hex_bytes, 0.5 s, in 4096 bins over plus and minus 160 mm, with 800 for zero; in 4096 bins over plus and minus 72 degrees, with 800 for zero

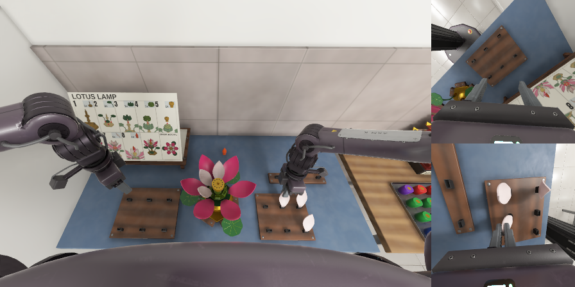R 277 668 235, 0 98 -22, -1 -22 -98, 6. L -298 508 217, 0 100 0, -68 0 73, 70. Base. Head 0 54. Camera 740, 0 81 58, 100 0 0

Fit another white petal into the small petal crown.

7A68AB556812800778FFF8008008008008008005CE800800800800800
